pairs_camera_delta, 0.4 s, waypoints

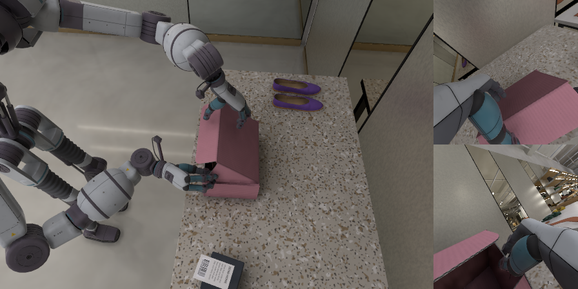R -19 113 1073, 95 4 30, 24 50 -83, 2, tips 24 43 154, 30 67 156, 6 65 152. L 25 -89 1094, -24 53 82, -97 -19 -16, 100, tips 21 3 153, 30 -118 155, 6 -118 154. Base. Camera 1107, 0 -56 -83

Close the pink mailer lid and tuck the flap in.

R: position x=+0 y=+0 z=+1 rotation rx=-0.5 ry=-0.4 rz=-0.1 grip=-2 thumb thumb_x=-7 thumb_y=+16 thumb_z=-6 index index_x=-1 index_y=-15 index_z=-6 middle middle_x=+0 middle_y=+0 middle_z=+0 | L: position x=-2 y=+4 z=+7 rotation rx=-0.3 ry=+0.3 rz=-0.4 grip=+1 thumb thumb_x=+0 thumb_y=+1 thumb_z=+0 index index_x=+0 index_y=+0 index_z=+0 | base forward=+0 left=+0 turn_left=+0.0
